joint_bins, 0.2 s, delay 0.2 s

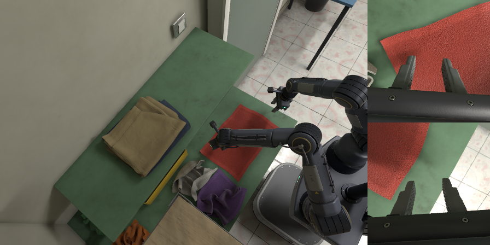R joints -39 47 -59 113 49 35 -78, 460 -217 861, 18 10 -98, 50 -86 0, 40. L joints -40 65 -59 83 52 48 -56, 594 130 867, 22 -11 -97, -47 -88 0, 39. Torso joints 502. Base. Camera 410 489 2070, 31 -27 -91, -80 -59 -10

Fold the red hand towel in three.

128 128 128 128 128 128 128 93 127 132 128 125 126 132 135 91 128 128 128 128
